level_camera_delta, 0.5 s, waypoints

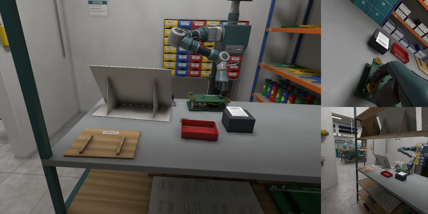R 398 375 1124, 1 100 0, -14 0 -99, 17, tips 12 32 123, 23 64 124, 6 63 123, -10 40 63, -21 40 56. Base. Camera 455, 1 39 92, 100 -2 0

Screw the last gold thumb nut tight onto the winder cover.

R500499497500631500486t510516495i499493498m499496499r500501495l500501496 B500500500
